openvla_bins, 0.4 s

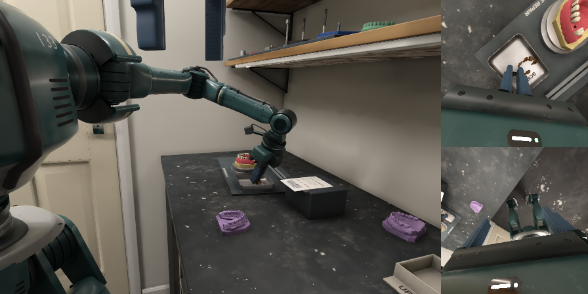R -30 -102 253, -1 97 25, -38 23 -89, 110. L 113 98 819, -30 81 50, 70 -17 69, 10. Base. Camera 340, 1 -97 -25

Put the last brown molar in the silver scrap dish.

128 128 128 128 128 128 255 129 127 128 128 128 128 57 128 128 128
